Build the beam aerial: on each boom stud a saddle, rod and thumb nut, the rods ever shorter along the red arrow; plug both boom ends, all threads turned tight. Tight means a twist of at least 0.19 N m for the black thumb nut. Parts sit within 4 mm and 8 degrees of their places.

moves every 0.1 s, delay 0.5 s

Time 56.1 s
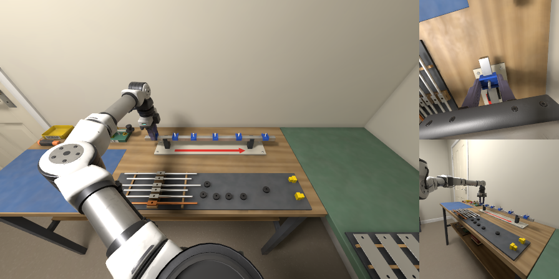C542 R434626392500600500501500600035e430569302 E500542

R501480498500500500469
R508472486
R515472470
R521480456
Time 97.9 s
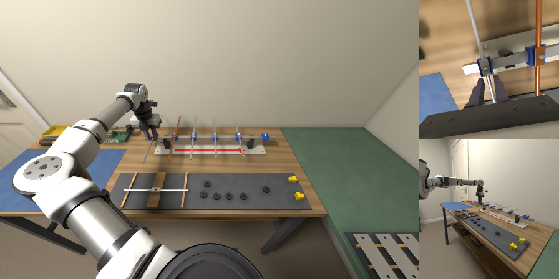C542 R434625385500600500600500500021e424570295 E500542

R507490439500539500500
R508499435500545500500
R509504434500548500500
R508510435500550500500
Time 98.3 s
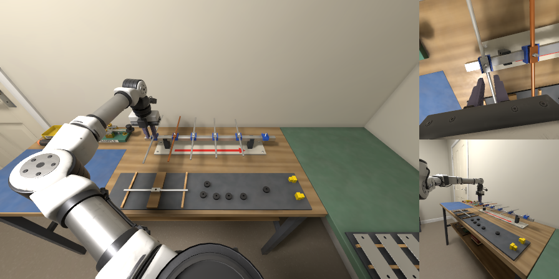C542 R434618382500600500600500494021e423565290 E500542

R508516437499549500500
R507526444499547500500
R506535456499543500500
R504537472499535499500
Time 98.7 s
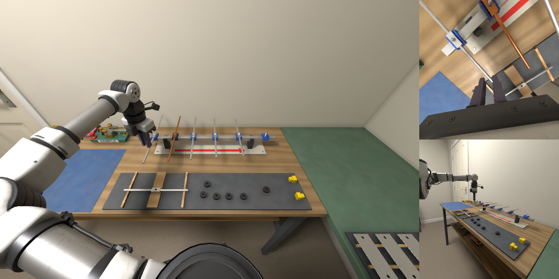C542 R437614361500600500586501449015e416565273 E500542

R502531487499523499500
R500520496500513500500
R500509499
hold
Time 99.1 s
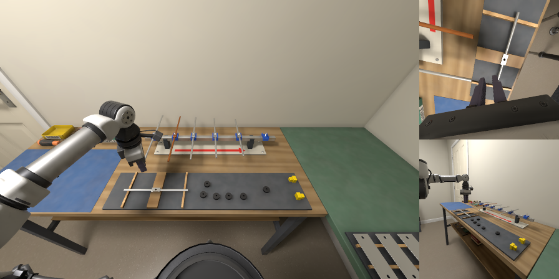C542 R440620336499600501536501407015e411571251 E500542

hold
hold
hold
hold
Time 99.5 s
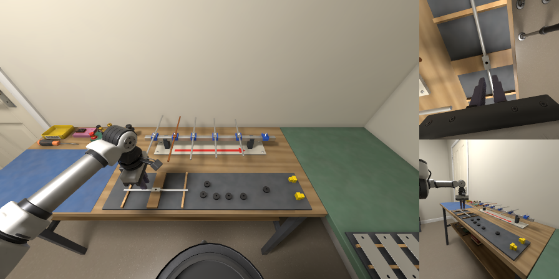C542 R441633329500600500500500400015e410579243 E500542

hold
R500505500
R501511500
R501517500
R500518500
R500514500
R499509500500499500485
R500504500
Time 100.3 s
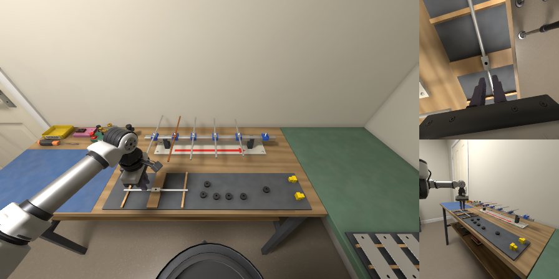C542 R441634329500600500499500400015e410580243 E500542

hold
hold
hold
hold
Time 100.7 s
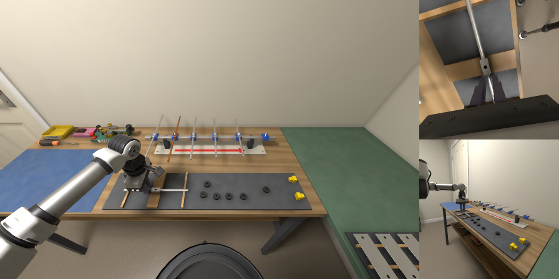C542 R441640329500600500499500400015e410583243 E500542

R500488500
R500474500
R502456501500497500500e501481505
R507446503499492500500
R523447510499488500500
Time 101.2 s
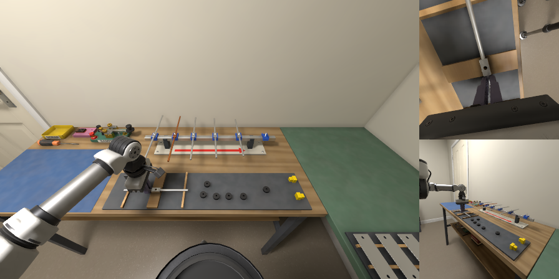C542 R441641329500600500500500400006e410583243 E500542

R540457517500485500500
R553475523500483500500
R559489526500482499500
R561498527500480499500
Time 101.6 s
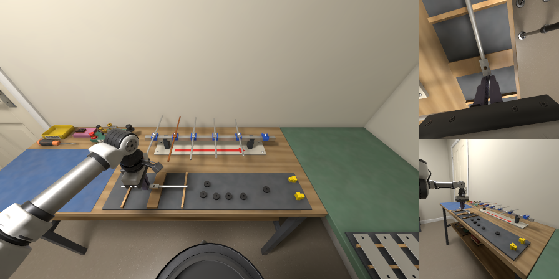C542 R441628329500600500502500400006e411576245 E500542

R562500527500479499500
R562500527500478500500
R562500527500477500500
R561500527501477499500
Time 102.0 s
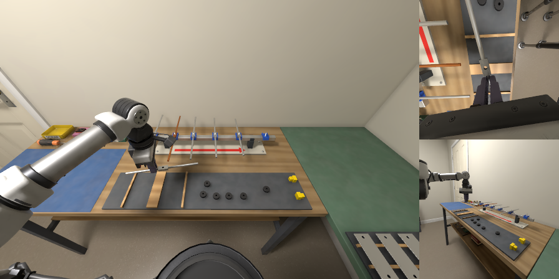C542 R458613336499600500524500403006e413565262 E500542

R561500527501476499500
R561500527500476499500e539491552
R562500527500476500500e543492550
R561500527500476500500e546494546
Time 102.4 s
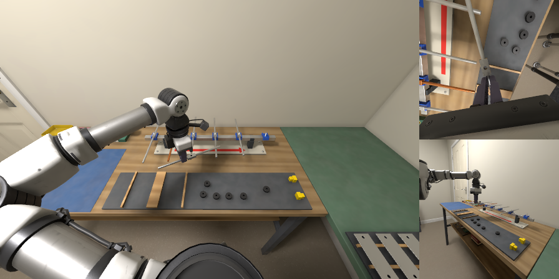C542 R483613347499600499551500414006e422557285 E500542

R561499527501477500500
R562499528501478499500e551502540
R562500528500479499500e552513539
R561500528500480499500e554514535
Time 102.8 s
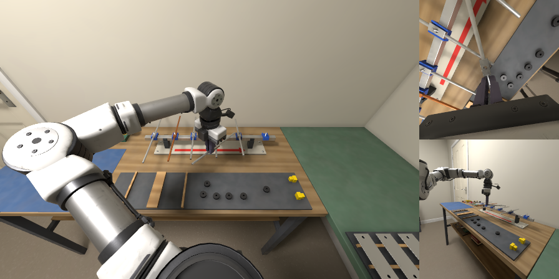C542 R504613357500600500574500432006e433554301 E500542

R560501527500481500500e558508529
R557500525501482500500e557504522
R551502523501484500500
R537505518501488500500
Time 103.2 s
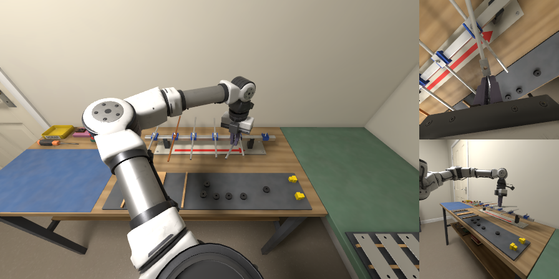C542 R533613369500600500593500463006e459554323 E500542

R522508511500492500500
R508507505500496500500
R502503502500498500500
hold
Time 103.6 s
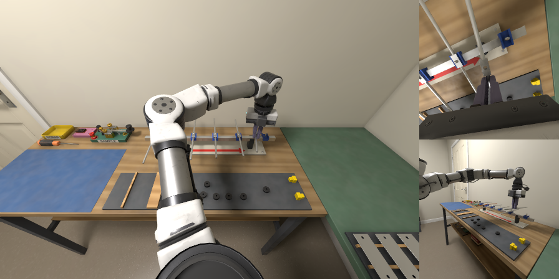C542 R554614378500600499599500485006e477556331 E500542

hold
R499500500
hold
hold
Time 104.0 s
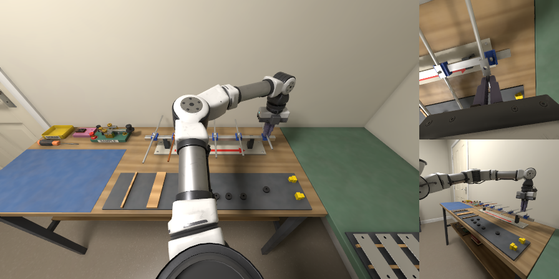C542 R565616383500600500600500498006e489558334 E500542

hold
R505503502
R509505503500499500500
R510506503
R507505502
R503506501
R501508500
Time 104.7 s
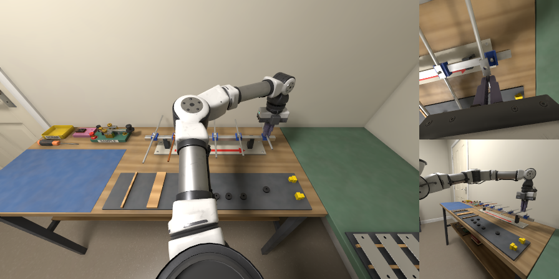C542 R565616383500600500600500499006e489559334 E500542

R500510500
R500511501
R500510501
R499509500
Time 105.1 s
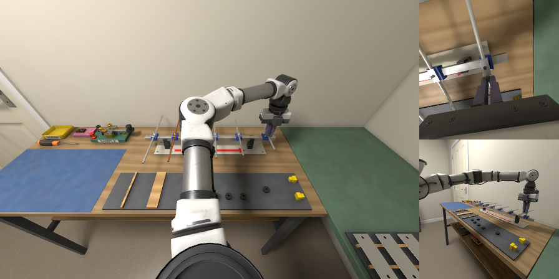C542 R569618384500600500600500499006e493560335 E500542

R499507499
R499505500
hold
hold
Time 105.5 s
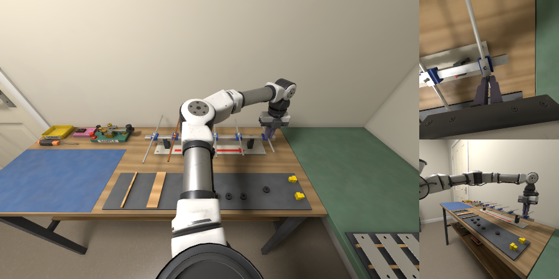C542 R569623384500600500600500499006e493562335 E500542

R500503500500499500515
hold
hold
R499502501499500500500
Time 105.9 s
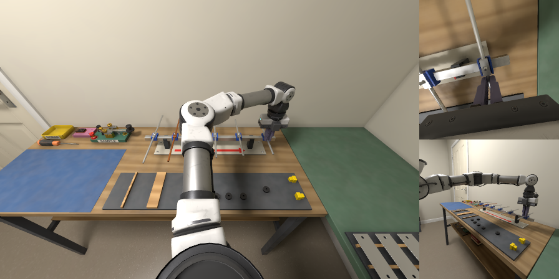C542 R569625384500600500600500499006e492563336 E500542

hold
R500500500
R501493499
R501482499
R491474493500499500517
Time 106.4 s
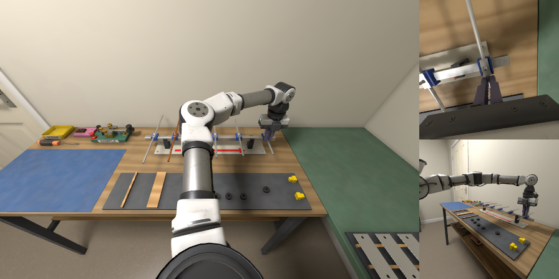C542 R569625384500600501600500500006e492563336 E500542

R474474479500497500500
R457481467500495500500
R450491460500495500500
R447498458500494500500
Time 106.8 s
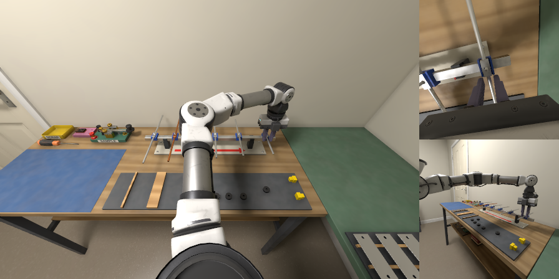C542 R569625384500600500600500500021e492563335 E500542

R447501457499494500500e440497473
R446500457499493501500e441508472
R446501457499493501500e444508468
R447501458499492500500e447502461
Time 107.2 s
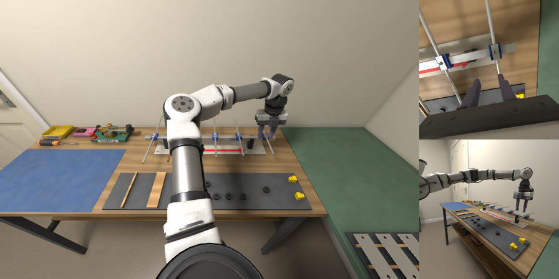C542 R560615377500600500600500503038e481556332 E500542

R447501457499492500500e449498454
R447500457499492500500e453499450
R447500457499493501500e454501445
R448506458499493501500
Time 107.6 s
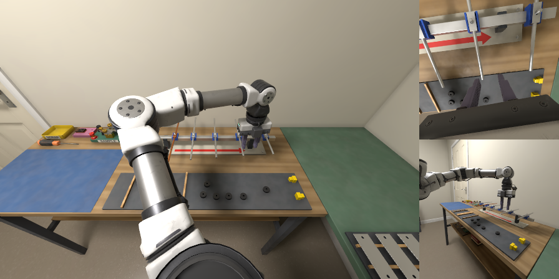C542 R539614360500600501599500512038e456554321 E500542

R449515459499493500500
R459528467499493500500
R474542479500494500500
R488544490499495501500
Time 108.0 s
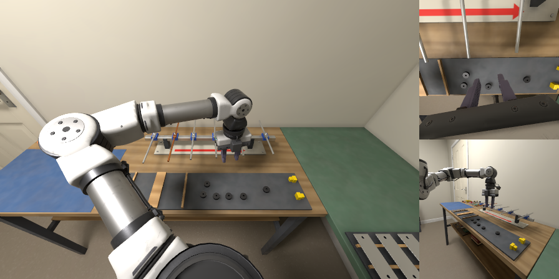C542 R517614343500600501597499522038e435554303 E500542

R495535497499497500500
R499521499500498500500
R500509500
hold
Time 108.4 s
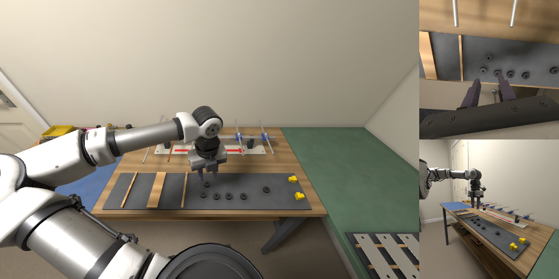C542 R498620328501600500595499532038e420558281 E500542

hold
R500500500
hold
hold
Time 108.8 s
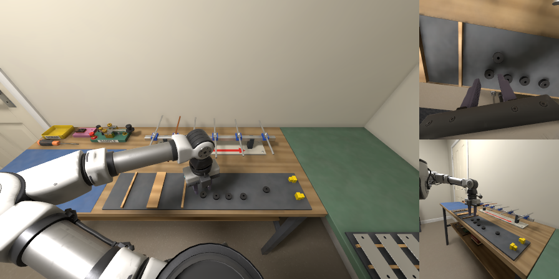C542 R495635325500600500593500537038e418564278 E500542

hold
R500506500
R501512499
R501517499
R500518500
R500515500
R500510500500500500478
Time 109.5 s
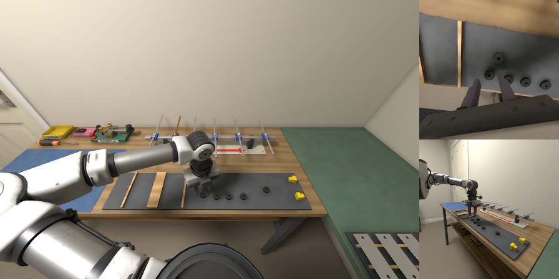C542 R494635325500600500593500537038e418564278 E500542

R500505500
hold
R500500500
hold
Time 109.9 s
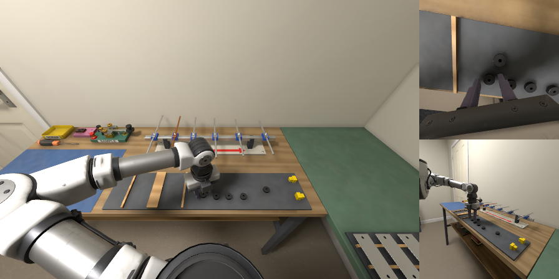C542 R495642325500600500593500537038e418568280 E500542

hold
hold
R500500500500500500490
hold
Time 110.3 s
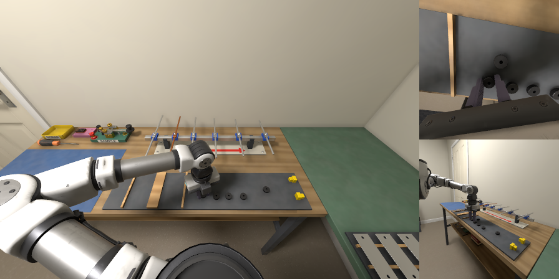C542 R495644325500600500593500537025e417568280 E500542

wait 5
R500488500
R500474500500498500500e500490495
R500455500500489500500e501480491
R498444502500478500500e503472489
R489443512500470500500
R479451525499466500500
R467469539499463500500
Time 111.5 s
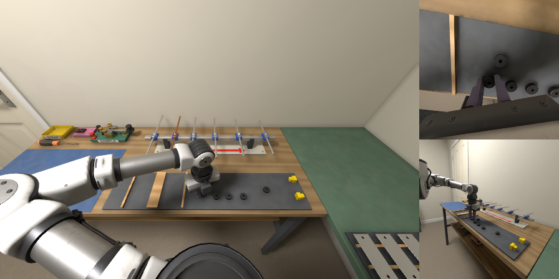C542 R495639325500600500593500538024e418566279 E500542

R461485548500461500500
R456495552500459500500e501507509
R456499553500457500500e500514515
R456501553500455500500e503510518
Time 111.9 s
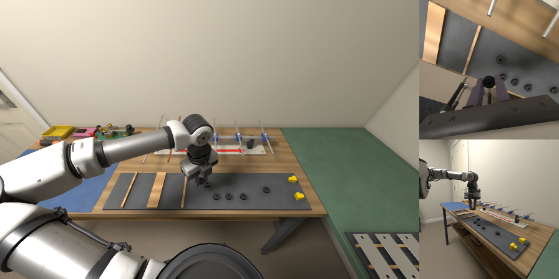C542 R492620328500600500577500564024e418558275 E500542

R456501553501455501500e508500520
R455501553501456501500
R455501553500457501500
R456501553500459500500
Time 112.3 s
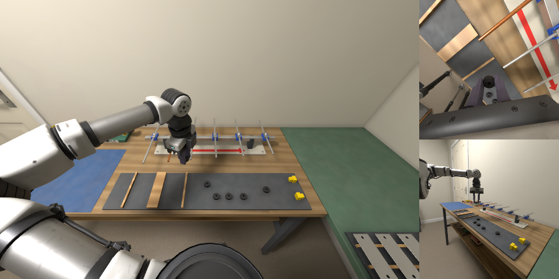C542 R476613347501600499532500595024e420553275 E500542

R457501552500462501500
R458502549501465501500
R462503545501468501500
R472507533501475501500
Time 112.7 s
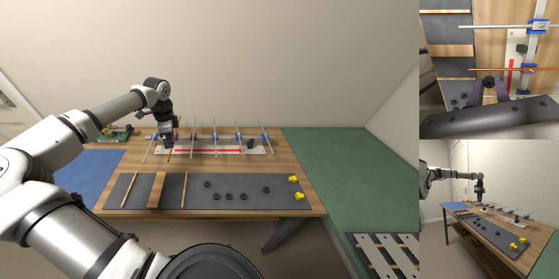C542 R459613368501600499471501596024e422555283 E500542

R483510520500484501500
R492508509500492501500
hold
hold
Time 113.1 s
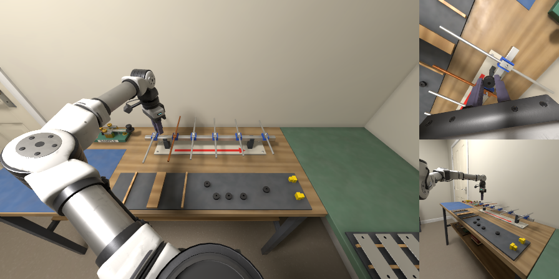C542 R442613388501600499427501568024e429556296 E500542

hold
hold
hold
hold
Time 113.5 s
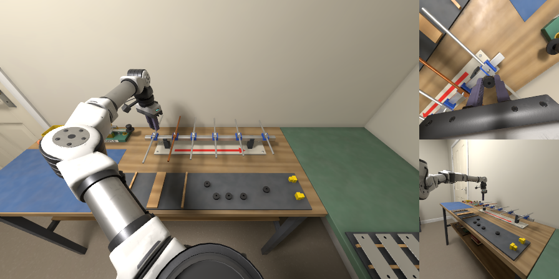C542 R435616395500600500415500552024e434560305 E500542

R498502496
R496504493
R495504492
R497505495
R498506497
R499507499
R500506500
R500506500
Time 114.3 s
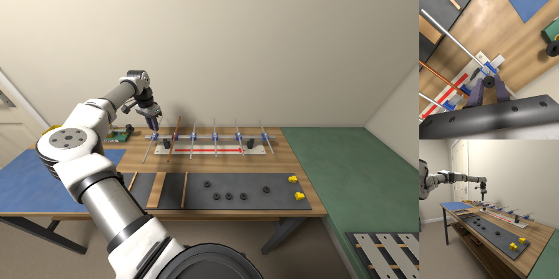C542 R435617394500600500415500552024e433560303 E500542

R500506500
R500505500
hold
hold
